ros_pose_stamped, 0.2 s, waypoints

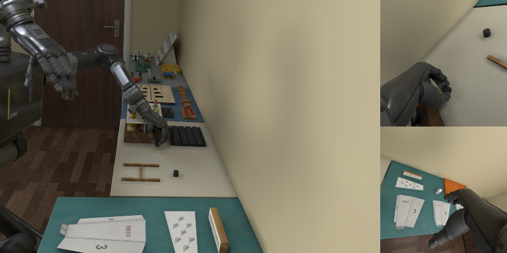R 401 -321 435, 0 0 -100, 99 -15 0, 96, tips 15 -12 123, 21 106 124, 4 106 125, -13 107 122, -28 104 102. L 506 307 44, 5 0 -100, -99 -9 -5, 12, tips 14 -33 124, 24 -60 125, 6 -60 125, -10 -42 56, -22 -42 51. Base. Camera 819 -1018 680, -12 92 -38, 98 17 10
right_pose: {position: {x: 0.4009, y: -0.3207, z: 0.4345}, orientation: {x: -0.758, y: -0.652, z: -0.001, w: 0.001}}
right_gripper: {position: 0.0960}
right_thumb: {thumb_x: 0.0150, thumb_y: -0.0120, thumb_z: 0.1231}
right_index: {index_x: 0.0211, index_y: 0.1056, index_z: 0.1242}
right_middle: {middle_x: 0.0039, middle_y: 0.1063, middle_z: 0.1253}
right_ring: {ring_x: -0.0125, ring_y: 0.1067, ring_z: 0.1216}
right_little: {little_x: -0.0281, little_y: 0.1044, little_z: 0.1022}
left_pose: {position: {x: 0.5057, y: 0.3074, z: 0.0439}, orientation: {x: -0.737, y: 0.676, z: -0.018, w: 0.020}}
left_gripper: {position: 0.0119}
left_thumb: {thumb_x: 0.0145, thumb_y: -0.0330, thumb_z: 0.1242}
left_index: {index_x: 0.0236, index_y: -0.0599, index_z: 0.1253}
left_middle: {middle_x: 0.0056, middle_y: -0.0600, middle_z: 0.1255}
left_ring: {ring_x: -0.0100, ring_y: -0.0421, ring_z: 0.0561}
left_little: {little_x: -0.0217, little_y: -0.0417, little_z: 0.0507}
base: {forward: 0.0000, left: 0.0000, turn_left: 0.000}

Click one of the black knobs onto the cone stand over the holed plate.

right_pose: {position: {x: 0.4009, y: -0.3208, z: 0.4345}, orientation: {x: -0.758, y: -0.652, z: -0.001, w: 0.001}}
left_pose: {position: {x: 0.5019, y: 0.3136, z: 0.0950}, orientation: {x: -0.736, y: 0.676, z: -0.018, w: 0.020}}
left_gripper: {position: 0.0000}
left_thumb: {thumb_x: 0.0157, thumb_y: -0.0482, thumb_z: 0.1193}
left_index: {index_x: 0.0220, index_y: -0.0519, index_z: 0.1225}
left_middle: {middle_x: 0.0056, middle_y: -0.0531, middle_z: 0.1224}
left_ring: {ring_x: -0.0104, ring_y: -0.0417, ring_z: 0.0567}
left_little: {little_x: -0.0214, little_y: -0.0417, little_z: 0.0506}
